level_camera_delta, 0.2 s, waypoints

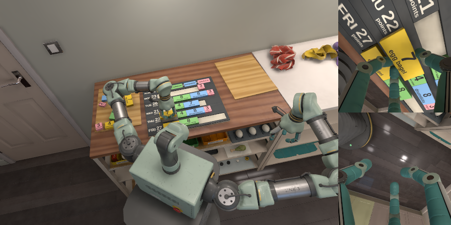R 440 876 498, 0 100 0, 100 0 10, 48, tips 0 -54 147, 18 11 147, -19 10 147. L -103 980 734, 1 100 -8, -21 8 97, 32, tips 0 48 147, 10 -6 147, -10 -6 147. Base. Camera 1041, -8 79 61, 99 10 0

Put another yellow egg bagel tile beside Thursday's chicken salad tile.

R499500500500500500501t500500499i500500501m500500500 L504501498499504500486t500486498i495507497m506508496 B500500499
